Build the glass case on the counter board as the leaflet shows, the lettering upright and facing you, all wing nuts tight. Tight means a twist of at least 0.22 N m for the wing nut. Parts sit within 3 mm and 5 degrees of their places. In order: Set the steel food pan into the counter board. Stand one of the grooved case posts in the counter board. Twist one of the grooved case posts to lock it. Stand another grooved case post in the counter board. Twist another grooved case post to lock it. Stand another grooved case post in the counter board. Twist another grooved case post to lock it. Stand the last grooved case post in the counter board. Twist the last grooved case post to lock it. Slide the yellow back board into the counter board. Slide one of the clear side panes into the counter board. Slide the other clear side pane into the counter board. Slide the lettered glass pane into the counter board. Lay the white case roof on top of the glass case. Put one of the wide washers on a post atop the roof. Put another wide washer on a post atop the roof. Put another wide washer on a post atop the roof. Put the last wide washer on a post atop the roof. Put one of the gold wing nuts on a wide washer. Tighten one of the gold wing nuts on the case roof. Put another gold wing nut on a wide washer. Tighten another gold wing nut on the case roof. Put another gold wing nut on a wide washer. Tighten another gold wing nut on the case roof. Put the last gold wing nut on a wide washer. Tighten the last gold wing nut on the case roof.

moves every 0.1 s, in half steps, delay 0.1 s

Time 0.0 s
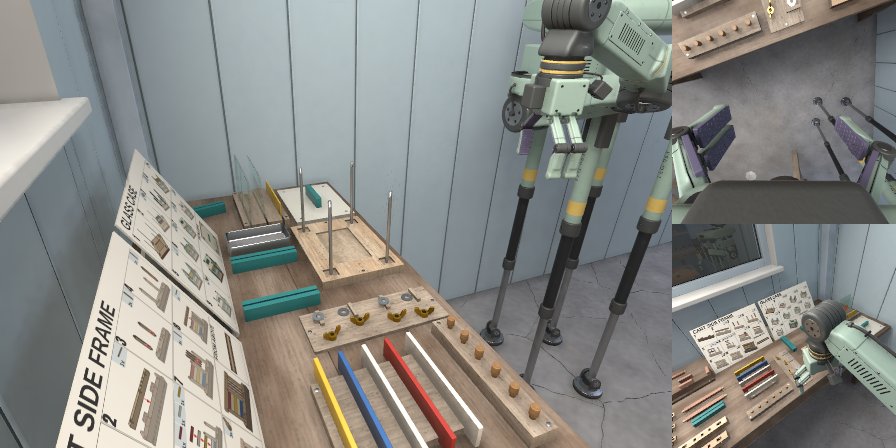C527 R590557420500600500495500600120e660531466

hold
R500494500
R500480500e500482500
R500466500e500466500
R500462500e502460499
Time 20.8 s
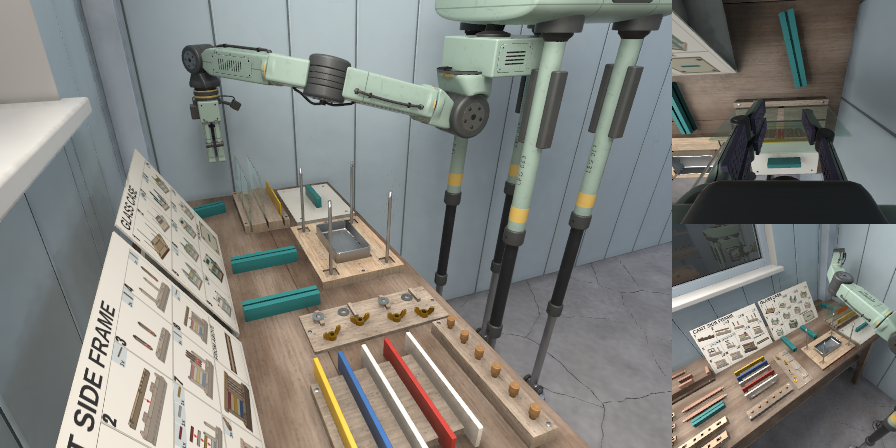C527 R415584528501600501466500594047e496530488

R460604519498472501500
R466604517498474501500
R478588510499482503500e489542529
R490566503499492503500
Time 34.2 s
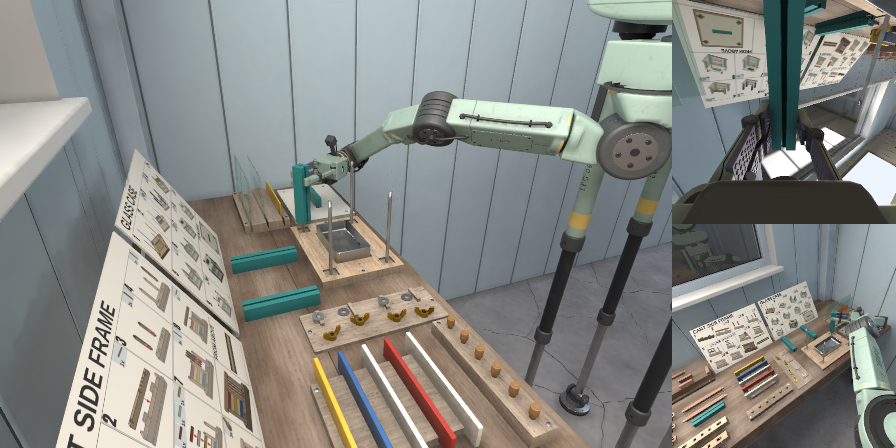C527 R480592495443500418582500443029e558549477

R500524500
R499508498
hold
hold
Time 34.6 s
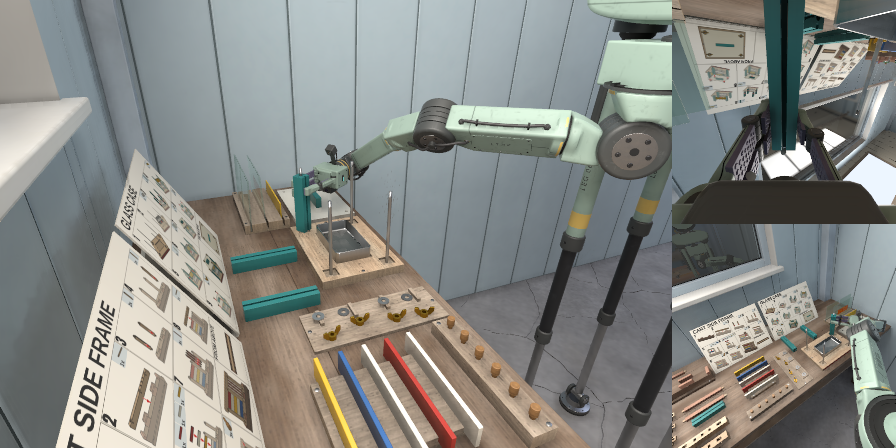C527 R480597495443500418582500443029e559554479

R502500499500500500518
hold
hold
hold
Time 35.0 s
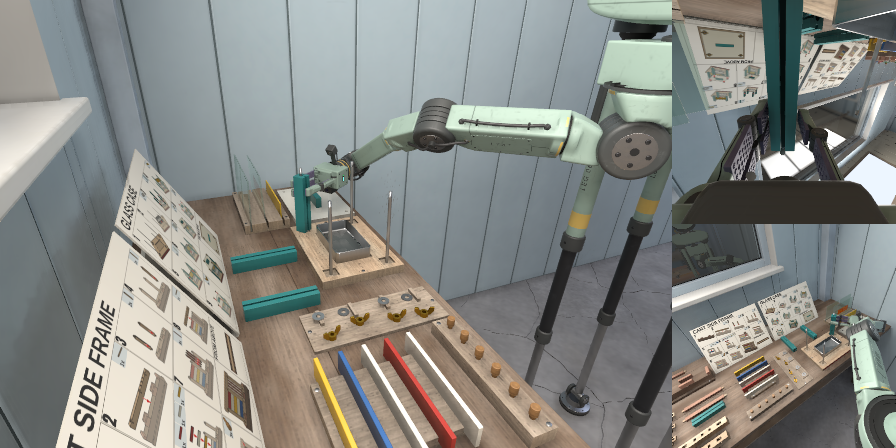C527 R480597495443500418582500443039e558553479

hold
hold
R498498501503500498500
R497498499510500494500
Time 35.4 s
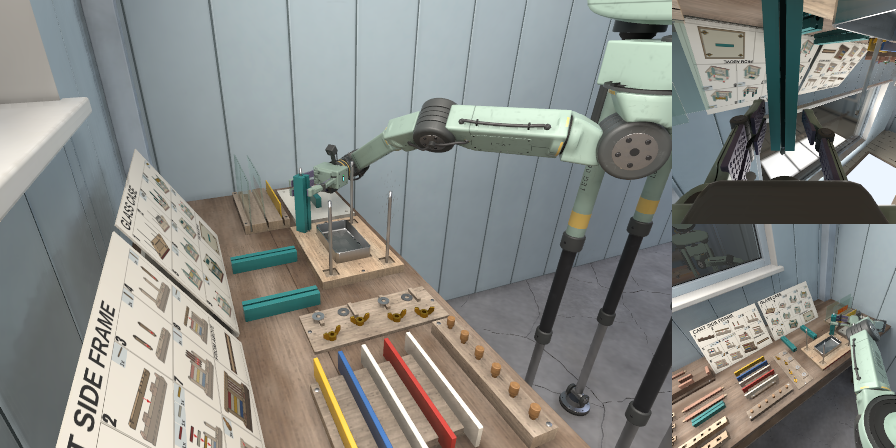C527 R480597495443500418582500443047e558553479

R498498497521498485500
R498496497534498475500
R498494497545500467500
R498490497552500463500
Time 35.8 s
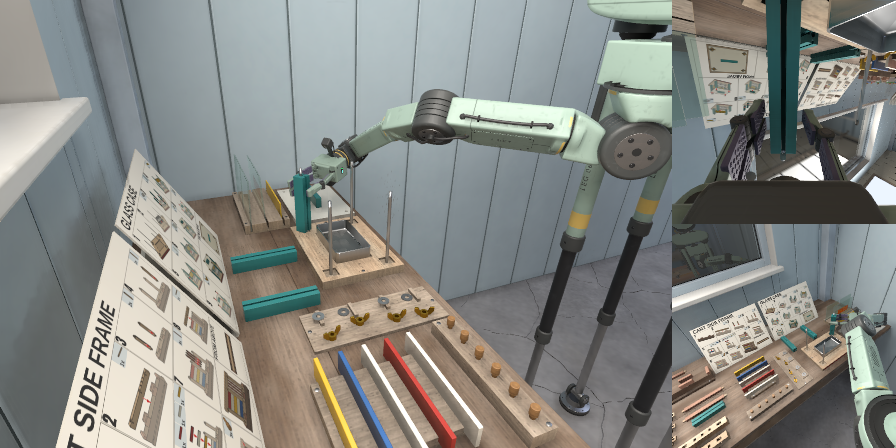C527 R480597494444518419583500443047e556548474

R497490495557500460500e482440422
R498492497557500460500
R499490498559500459500
R499490498559500459500
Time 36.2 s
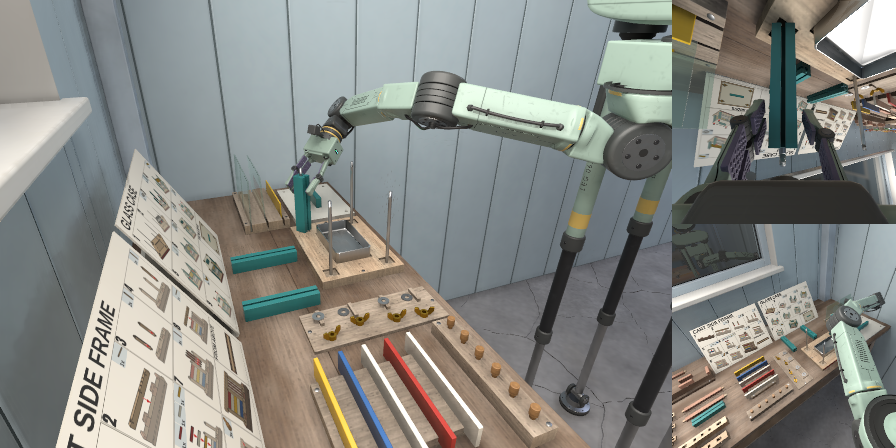C527 R479594494457566438582500443047e553536459

R496488498557500460500
R499490498557500460500
R499492498556500461500e493512448
R499492498552500463500e495514464
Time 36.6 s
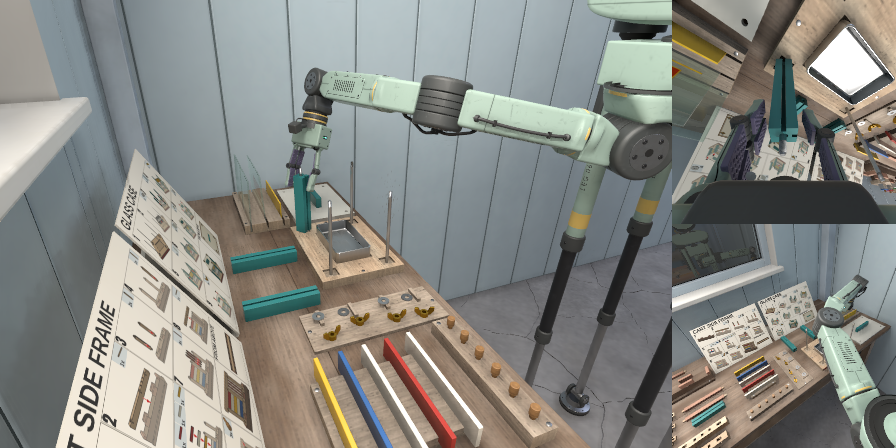C527 R479592494480594472582500443047e551535444

R497492499543498470500
R499494498527498479500
R500498500515500489500
hold
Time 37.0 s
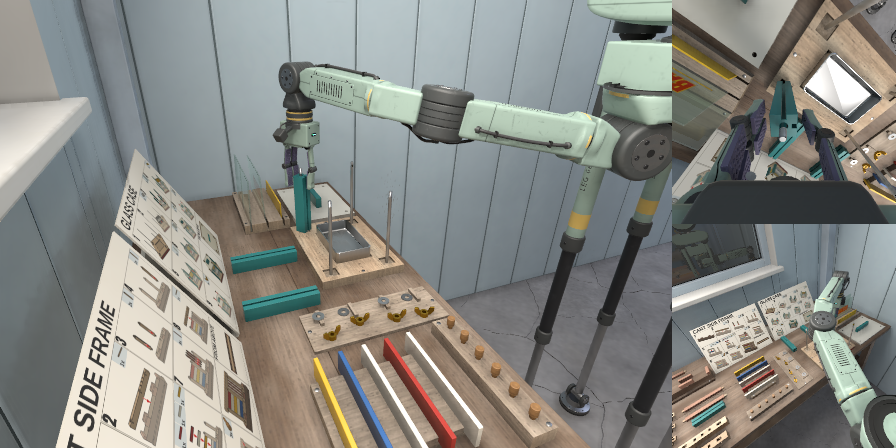C527 R479590493499600498582500443047e550538439

R500502500502500499460
R500502500500500500460
R500500500500500500460
R500500500500500500460
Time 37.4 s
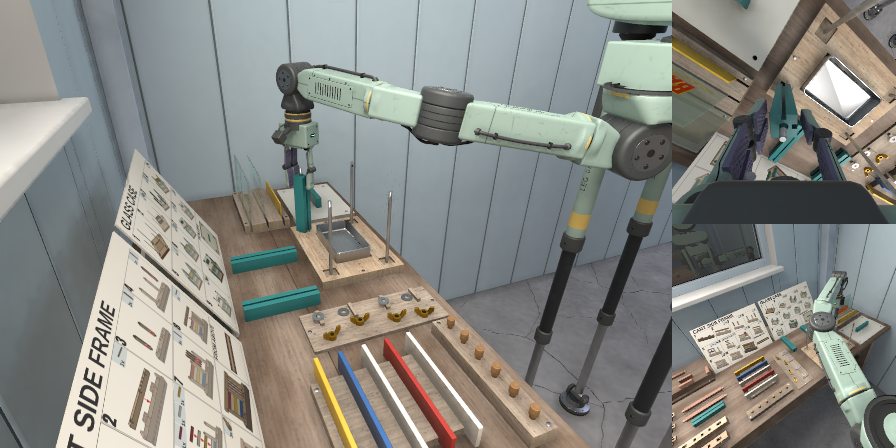C527 R479590493500600500582500443039e550539438

R500500500500500500465
hold
hold
hold
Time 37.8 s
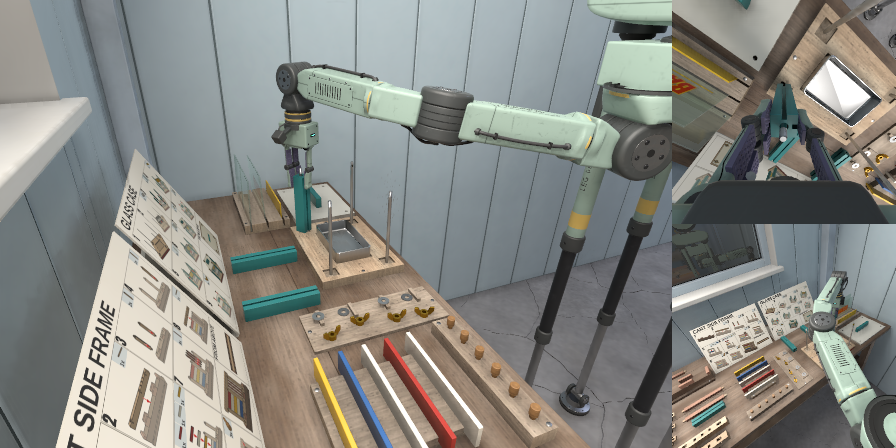C527 R479590493500600500582500443029e550539438

hold
hold
R500498500500504500500
R498496501500514500500
R498496501500548500500
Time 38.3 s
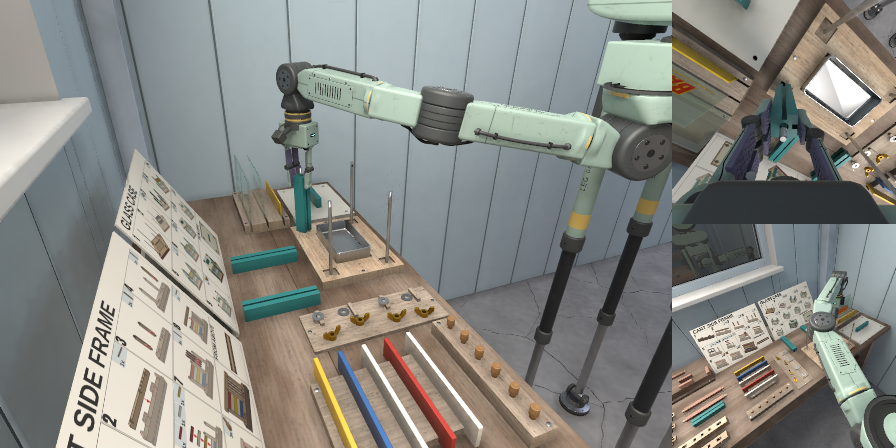C527 R479590493500600500582500442029e550539438

R500498500500580500500
R500500500500580500500e500498500
R500500500500562500500
R501498502500534500500
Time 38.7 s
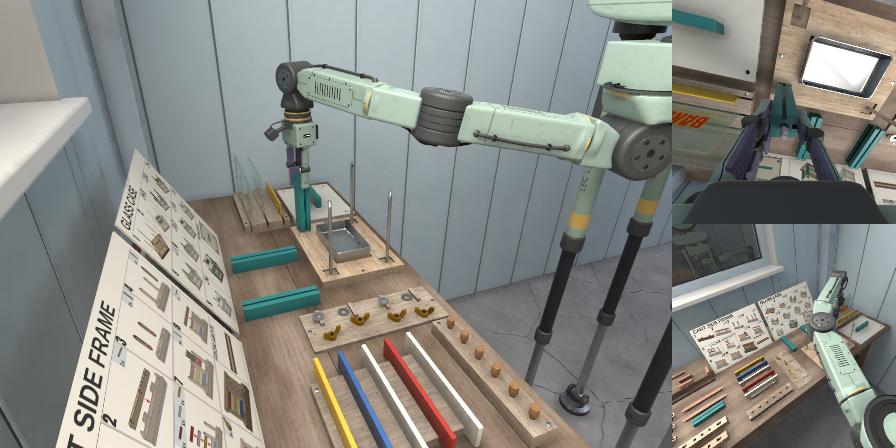C527 R479590493500600500548500412029e550539439

R500500500
hold
hold
hold
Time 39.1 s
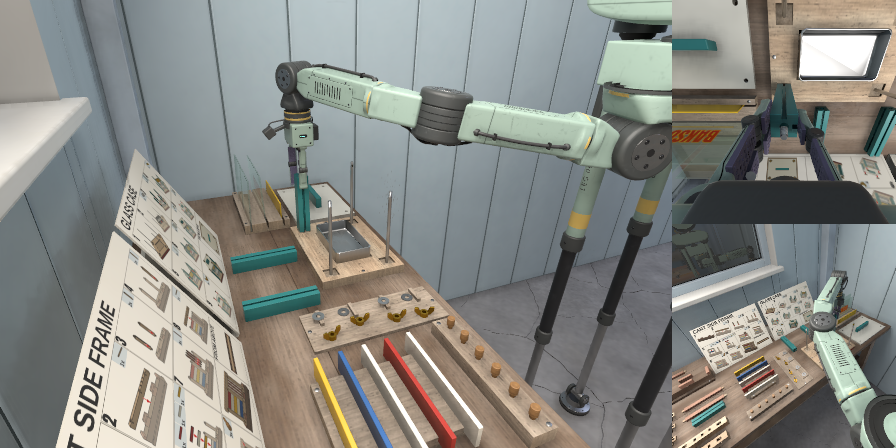C527 R478590494500600500535500406029e550539439

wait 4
R499500498
R499504498
R500506500
hold
R500504500
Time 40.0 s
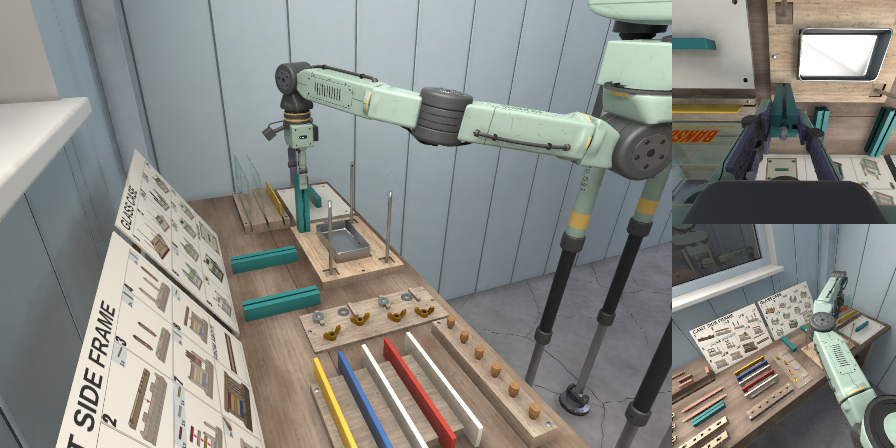C527 R478590493500600500535500406029e550539439

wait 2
R500500500
R499496503
R499494503
hold
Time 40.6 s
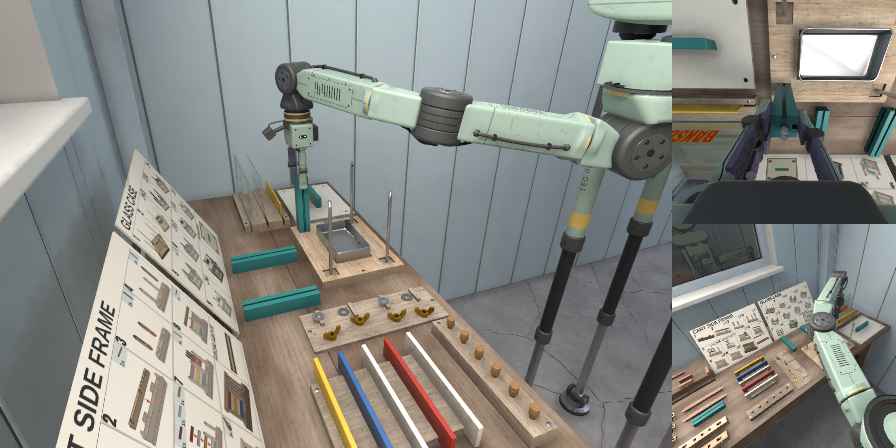C527 R478590494500600500535500406029e550539439

R500500500
R500504500
R500506500
R500504500
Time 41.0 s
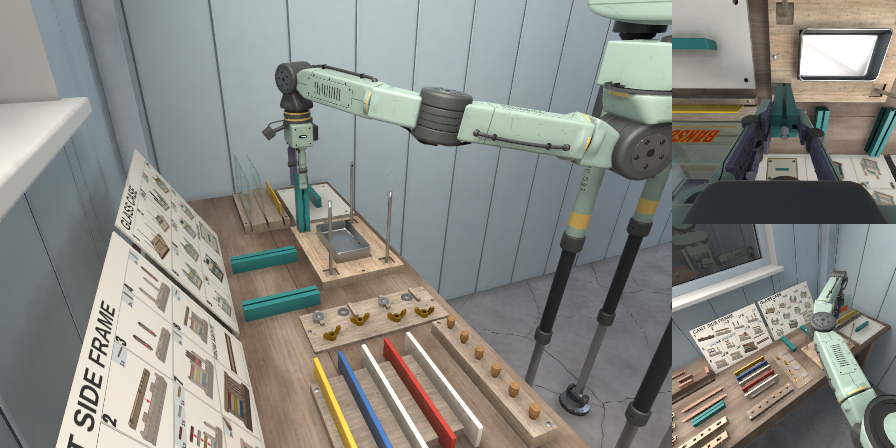C527 R478590494500600500535500406029e550539439

R500502500
hold
hold
R500502500501500502500
R498504501
